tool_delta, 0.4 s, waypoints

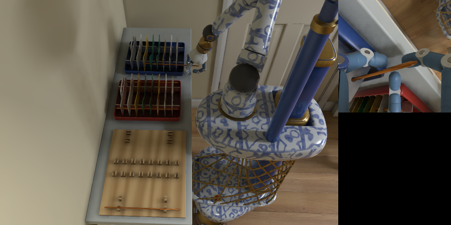R 87 1118 1103, -33 94 3, 31 13 -94, 23, tips 0 -19 133, 17 10 132, -17 10 133. Base. Camera 1143, -1 80 60, 100 2 0

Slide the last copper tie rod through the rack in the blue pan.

R561525478500500500501t500500500i500500500m500500500 B500500500
